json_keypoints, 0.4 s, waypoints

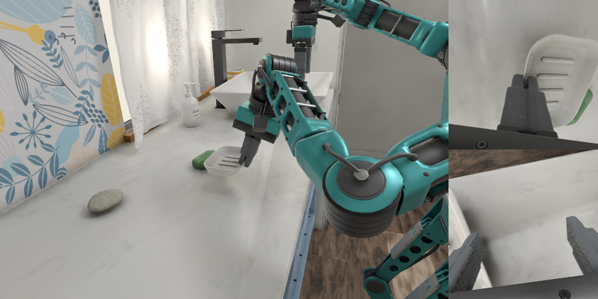R 438 -140 212, 1 0 -100, 0 100 0, 94. L 513 161 70, 32 0 -95, 95 0 32, 3. Camera 318 737 371, 36 -84 -41, -93 -37 -6
{"right": {"points": [437.6, -140.1, 332.2, 438.2, -196.8, 212.0, 438.2, -82.8, 212.3]}, "left": {"points": [474.4, 161.0, 183.9, 524.2, 161.4, 74.1, 502.3, 161.5, 66.6]}}

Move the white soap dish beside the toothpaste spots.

{"right": {"points": [414.2, -183.2, 331.8, 414.2, -240.1, 211.8, 414.3, -126.1, 211.9]}, "left": {"points": [456.9, 65.2, 184.0, 505.4, 65.0, 73.8, 486.5, 65.1, 67.3]}}
